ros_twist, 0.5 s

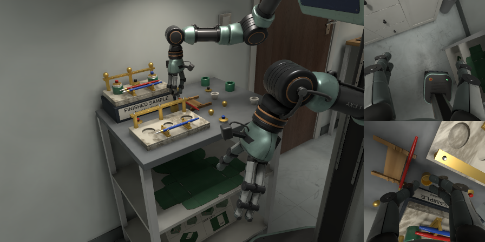R 443 -439 91, 1 1 -100, 64 77 1, 19, tips 0 -18 146, 12 18 147, -12 17 147. L 431 241 142, 42 0 -91, 0 -100 0, 126, tips 0 75 145, 12 -74 147, -12 -74 147. Base. Camera 584 670 534, -12 -88 -46, -98 17 -6

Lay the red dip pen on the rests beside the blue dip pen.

right_twist: {linear: {x: -0.074, y: -0.066, z: -0.078}, angular: {x: -0.01, y: 0.02, z: -0.83}}
right_gripper: {position: 0.019}
right_thumb: {thumb_x: 0.000, thumb_y: 0.000, thumb_z: 0.000}
right_index: {index_x: 0.000, index_y: 0.000, index_z: 0.000}
right_middle: {middle_x: 0.000, middle_y: 0.000, middle_z: 0.000}
left_twist: {linear: {x: 0.000, y: 0.000, z: 0.000}, angular: {x: 0.00, y: 0.00, z: 0.00}}
left_gripper: {position: 0.126}
left_thumb: {thumb_x: 0.000, thumb_y: 0.000, thumb_z: 0.000}
left_index: {index_x: 0.000, index_y: 0.000, index_z: 0.000}
left_middle: {middle_x: 0.000, middle_y: 0.000, middle_z: 0.000}
cmd_vel: {linear: {x: 0.000, y: 0.000}, angular: {z: 0.000}}
